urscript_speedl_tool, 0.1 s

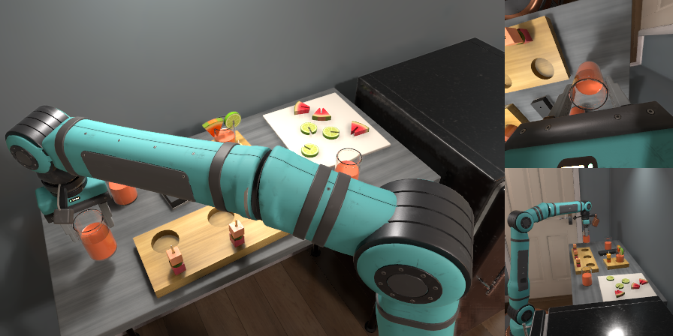R -340 622 483, 0 100 0, -88 0 -48, 58. Base. Camera 1625, -3 70 71, 100 5 0

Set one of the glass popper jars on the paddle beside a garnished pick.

speedl(in_tool([0.053, -0.196, 0.003, 0.00, 0.00, 0.00]), a=5)
rq_move(135)
set_base([0.000, 0.000, 0.00])
